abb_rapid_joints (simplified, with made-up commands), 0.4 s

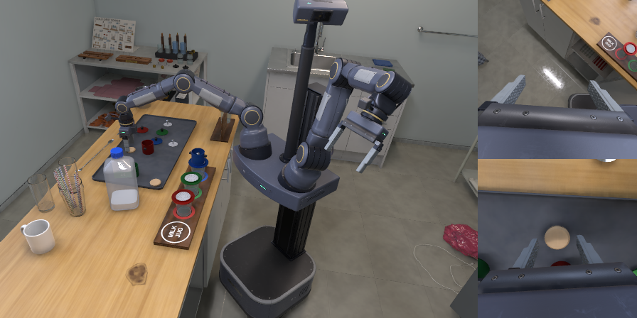R joints 31 53 -11 49 -7 66 3, 529 -564 40, 0 0 -100, -61 -79 0, 66. L joints 58 -22 3 81 19 88 -61, 274 457 470, 56 -4 -83, -8 -100 0, 110. Torso joints 577. Base. Camera 1010 888 992, -52 -63 -57, -80 60 6
T_ROB_R: MoveAbsJ [31.0,53.3,-11.4,49.1,-7.2,66.0,2.8], v10, fine, tool0;
T_ROB_R: g_MoveTo 65.7;
T_ROB_L: MoveAbsJ [57.8,-22.2,2.9,81.2,19.5,87.6,-60.7], v10, fine, tool0;
T_ROB_L: g_MoveTo 110.0;
Set_torso [577.3];
Set_base [0.0,0.0,0.0];

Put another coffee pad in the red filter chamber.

T_ROB_R: MoveAbsJ [31.6,55.1,-11.3,49.3,-7.1,63.9,2.7], v60, fine, tool0;
